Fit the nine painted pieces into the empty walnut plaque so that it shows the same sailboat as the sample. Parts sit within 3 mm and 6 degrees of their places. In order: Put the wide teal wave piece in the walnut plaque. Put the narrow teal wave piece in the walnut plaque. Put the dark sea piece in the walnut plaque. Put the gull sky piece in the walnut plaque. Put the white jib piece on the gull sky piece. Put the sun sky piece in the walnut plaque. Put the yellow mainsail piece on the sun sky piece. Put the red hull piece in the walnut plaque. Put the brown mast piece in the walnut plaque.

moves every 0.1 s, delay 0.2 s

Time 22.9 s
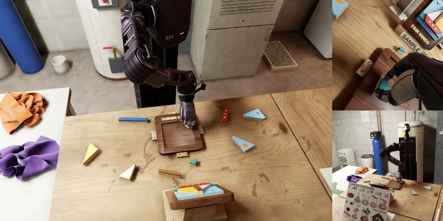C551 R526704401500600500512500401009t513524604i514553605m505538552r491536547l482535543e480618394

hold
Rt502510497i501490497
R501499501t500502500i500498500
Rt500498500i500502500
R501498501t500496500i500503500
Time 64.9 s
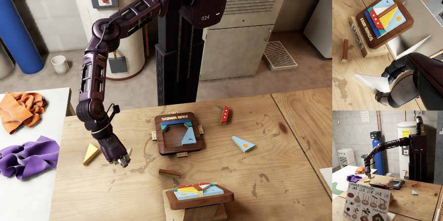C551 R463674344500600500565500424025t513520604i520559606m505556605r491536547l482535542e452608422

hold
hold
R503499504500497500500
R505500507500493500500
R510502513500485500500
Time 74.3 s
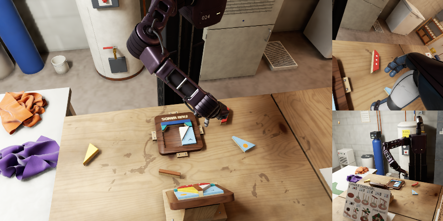C551 R546676386499600501577500564059t512503605i520575605m505575605r491534555l482533550e485600402

R519500497499539500500e490499503
R517499497499536500500e494499502
R516499498499532499500e504489499
R515500499499528499500
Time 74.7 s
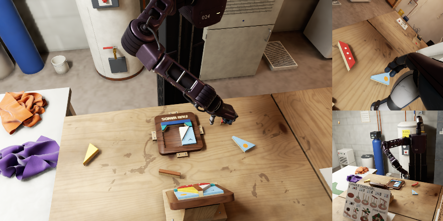C551 R554676384499600501600501507059t512503605i520575605m505575605r491534555l482533550e480598404

R512499499500521499500e527469495
R509499500500516500500e517480498
R507499501500514500500e498505500
R507499500500515500500e490520500
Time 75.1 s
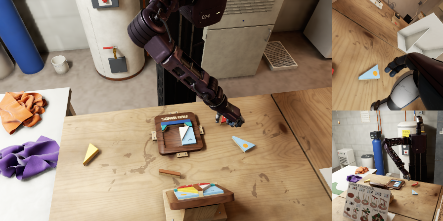C551 R558676383500600500598500478059t512503605i520575605m505575605r491534555l482533550e487589402

R506499498500515500500
R509500498500520500500
R515500498500530500500
R519499496499538500500
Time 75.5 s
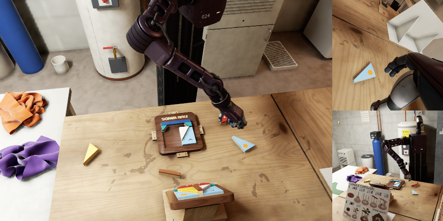C551 R561676382500600501591500458059t512503605i520575605m505575605r491534555l482533550e486594402

R521499495499541499500e527518494
R520499495499541500500
R520499496499540500500e541508495
R520499497500540500500e548503497
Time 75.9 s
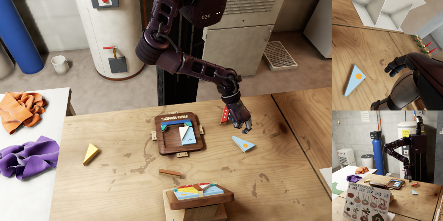C551 R569676379500600500551500414059t512503605i520575605m505575605r491534555l482533550e495604400

R520501497500540501500e556491499
R520501497500540501500e563485503
R520499496499540501500e562483508
R517498497500536501500e554486511
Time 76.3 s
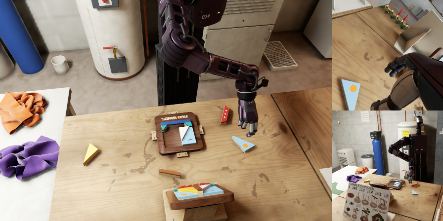C551 R576676378501600500504500400059t512503605i520575605m505575605r491534555l482533550e510604399

R514498498500529501500
R510498499500521501500
R505500500500512500500
R502499500499505500500
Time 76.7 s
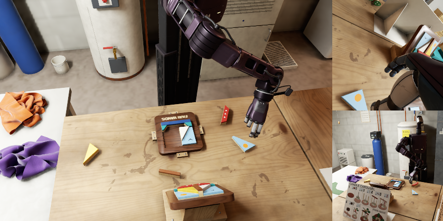C551 R583676376500600500456500410059t512503605i520575605m505575605r491534555l482533550e534600404

hold
hold
hold
hold
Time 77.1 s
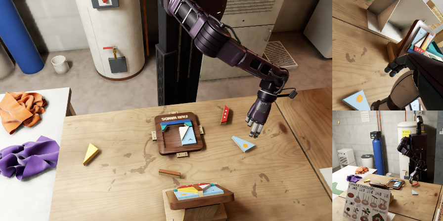C551 R584676376500600500452500413059t512503605i520575605m505575605r491534555l482533550e536600405

hold
R501504502
R501511502e508500503
R500514501e507503502
R500512501e502508501
R500511501e499512499
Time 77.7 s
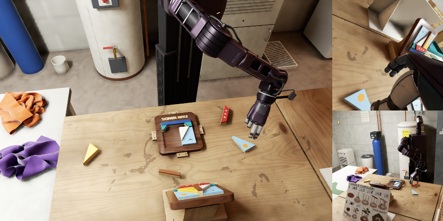C551 R584679376500600500452500412059t512503605i520575605m505575605r491534555l482533550e537600405

R500512501e501513500
R500512501e500513500
R500512502e501512500
R500510501e499512500
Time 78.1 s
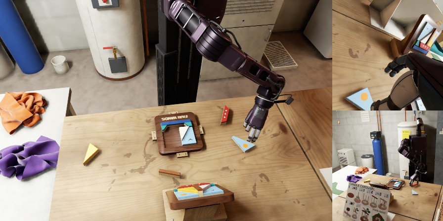C551 R584684376500600500452500412059t512503605i520575605m505575605r491534555l482533550e538604405

R501515501e500515501
R501521501e500522500
R501519502e499520500
R500514502e499515500
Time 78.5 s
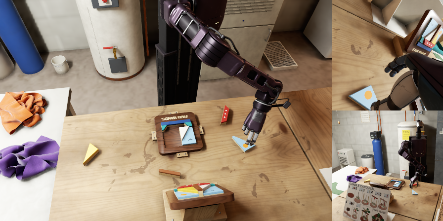C551 R584690376500600500452500412059t512503605i520575605m505575605r491534555l482533550e538610405

R500513501e499513500
R500513501e501514501
R500513501e500514500
R500508501e499511500
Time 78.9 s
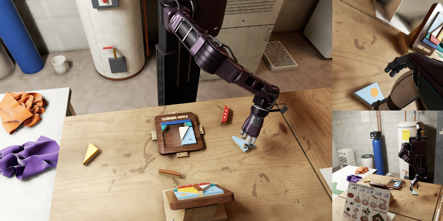C551 R584697376500600500452500412059t512503605i520575605m505575605r491534555l482533550e538617405

hold
Re500500500
hold
hold
